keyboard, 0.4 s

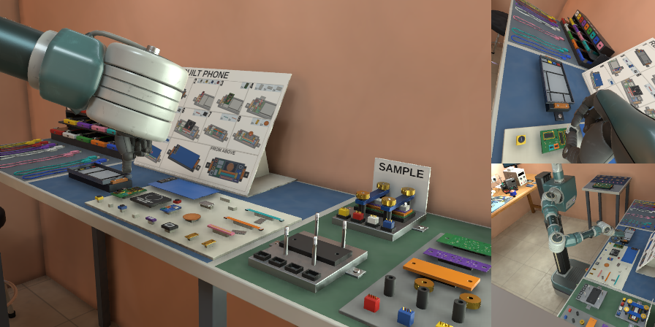R -251 269 981, -5 99 12, -22 -13 97, 2, tips 18 34 107, 19 58 108, 6 44 65, -10 42 57, -21 41 52. Base. Camera 332, 0 25 97, 100 -1 0

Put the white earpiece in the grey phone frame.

> a83 f2 w72 i3 q17 j2 x2
